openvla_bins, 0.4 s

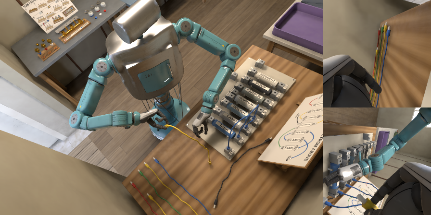R 21 87 909, 80 59 13, 54 -79 30, 3, tips 15 34 124, 16 59 125, 7 45 62. L 236 156 1082, 32 87 37, 87 -42 25, 17, tips 15 -24 124, 15 -70 125, 6 -43 74. Base. Camera 1147, -20 -46 -87

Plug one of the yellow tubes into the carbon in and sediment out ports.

131 130 131 128 128 128 0 128 128 128 128 128 128 128 128 128 127 132 132 127 127 129 46 128 128 128 128 128 128 128 128 128 128 128 128
